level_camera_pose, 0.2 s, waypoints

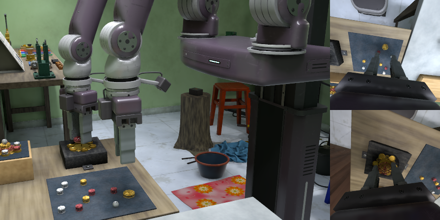R -217 321 894, -1 100 0, 76 0 -65, 36. L -79 282 685, 1 100 1, 33 0 -94, 33. Base. Camera 1180, 0 27 96, 100 0 0
R446580474499600500576500435036 L480570421501600501533500406033 B500500500

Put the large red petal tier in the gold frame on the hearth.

R446582474499600500576500435033
